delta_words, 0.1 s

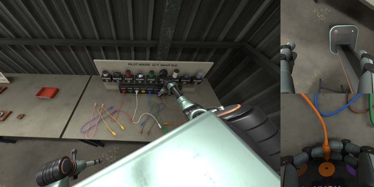R 225 765 527, 0 100 8, -100 0 0, 7, tips 0 -14 128, 12 11 130, -12 10 130. L -302 667 -20, 1 100 0, 93 -1 36, 126, tips 0 75 145, 12 -74 147, -12 -74 147. Base. Head -26 53. Camera 799, 0 80 60, 100 0 0

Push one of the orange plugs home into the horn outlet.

R away 3 tipaway 0 close 7t500522483i500480487m500480487 L right 0 B500500500
